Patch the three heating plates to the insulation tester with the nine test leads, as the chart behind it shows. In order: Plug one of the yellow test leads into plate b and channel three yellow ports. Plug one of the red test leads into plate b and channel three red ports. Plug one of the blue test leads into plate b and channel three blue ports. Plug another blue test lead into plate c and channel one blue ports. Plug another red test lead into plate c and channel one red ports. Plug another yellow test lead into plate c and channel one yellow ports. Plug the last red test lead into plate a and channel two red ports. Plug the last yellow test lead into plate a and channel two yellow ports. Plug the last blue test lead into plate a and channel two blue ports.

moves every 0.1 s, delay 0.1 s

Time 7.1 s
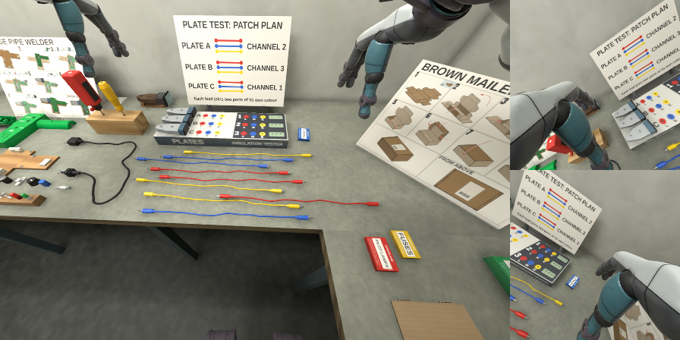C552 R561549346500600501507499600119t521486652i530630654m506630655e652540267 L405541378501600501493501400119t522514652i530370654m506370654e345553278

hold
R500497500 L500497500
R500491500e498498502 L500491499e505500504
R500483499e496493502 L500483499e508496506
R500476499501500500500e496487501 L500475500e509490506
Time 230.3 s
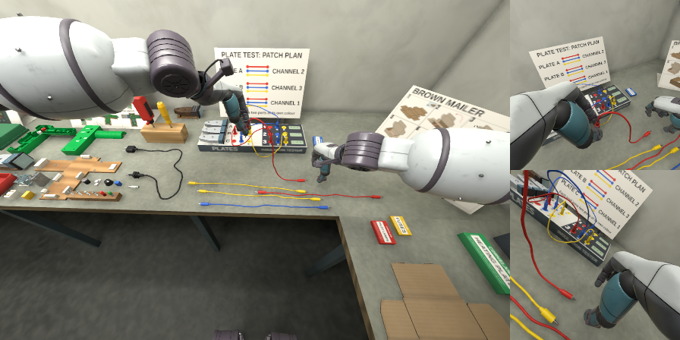C552 R563628352503600503495498600028t521524653i522591655m509554593e657547261 L497579357539591487481494402000t523457653i526431655m509444578e360528300

R504498502498497501500t500509500 L515484501e511488510
R504498502499497501500t500508500i501494500 L516484501
R503499502499497500500t500502500i500495500 L515484502
R503499502499497500500t500503500 L515485502
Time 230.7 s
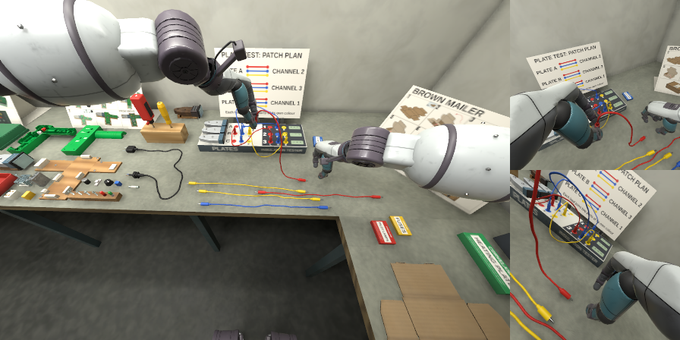C552 R564627352502600501491499600017t521532653i523584655m509554593e658546260 L503574357539591487481494402000t523457653i526431655m509444578e365523304

R502498502498497500500t501505499i501494499m500500499 L514485502
R503498502t500501500i500499500m499500500 L514486501
R502498501499498501500t500500501i500501500 L513486501
R502499501499498501500t500499500 L512488501
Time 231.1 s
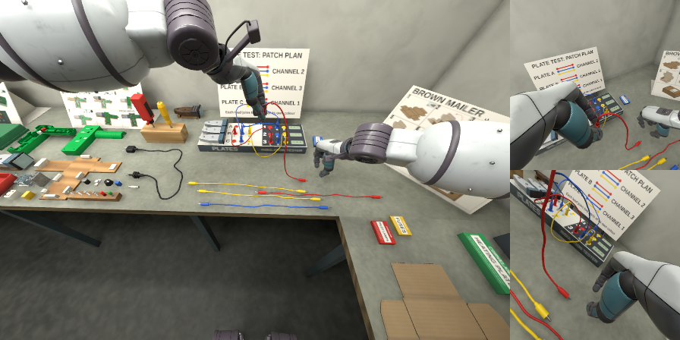C552 R565626353502600499488501599014t521534653i523582655m508554593e658545259 L508568357539591487481494402000t523457653i526431655m509444578e369521308

R502499501499498501500 L510489501
R502499501499498500500 L509491500
R502499501 L507492500e505493503
R501499501500499500500 L507494500e505493503
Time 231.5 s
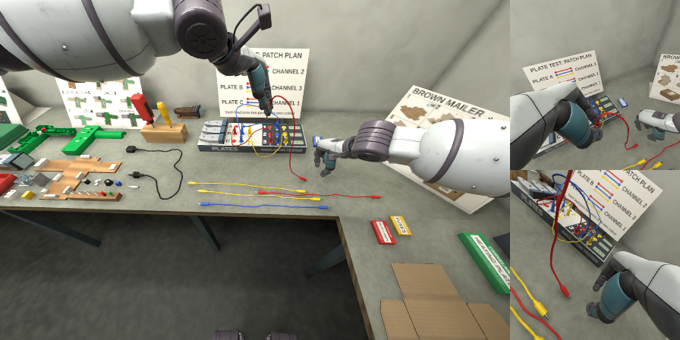C552 R566626353502600498485502599014t522534653i523582655m508554593e658544259 L512564357539591487481494402000t523457653i526431655m509444578e373518310

L504496501
hold
hold
R500500500
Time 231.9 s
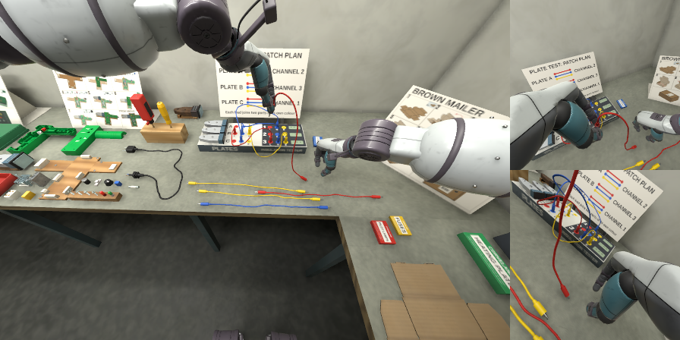C552 R566626353502600498485502599014t522534653i523582655m508554593e659544258 L513563358539591487481494402000t523457653i526431655m509444578e374517310

hold
hold
hold
hold
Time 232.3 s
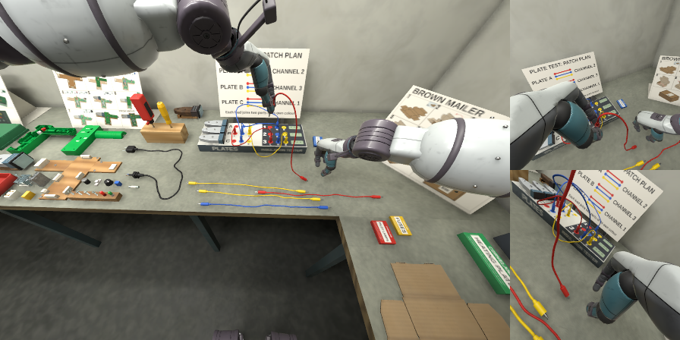C552 R566626353502600498485502599014t522534653i523582655m508554593e659544258 L513563358539591487481494402000t523457653i526431655m509444578e374517310

hold
R489506497500504497500 L500498500
R478512493501508494500 L500497500
R470516491501510493500 L499496500
R470516492501509493500e476512537 L499496501
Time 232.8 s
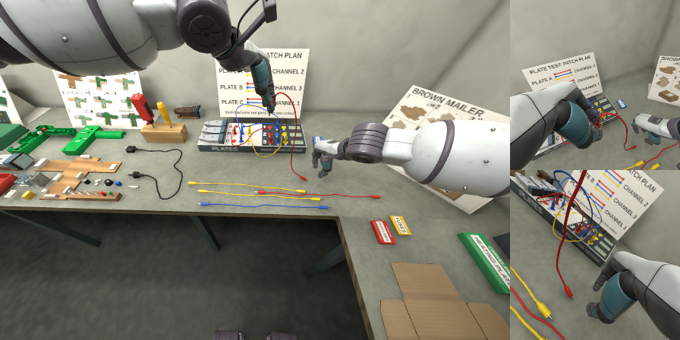C552 R561629352506600498492502600014t522534653i523582655m508554593e654548266 L513562358539591487481494402000t523457653i526431655m509444578e373517310

R474515495501506495500e478510532 L500496500
R479512497 L501496500
R489507499500501499500
R496502499
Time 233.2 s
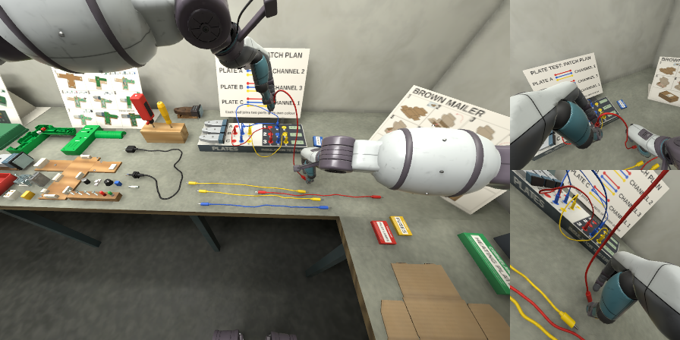C552 R552634350511599498499502600014t522534653i523582655m508554593e648551276 L513561358539591487481494402000t523457653i526431655m509444578e374516310

hold
hold
hold
hold
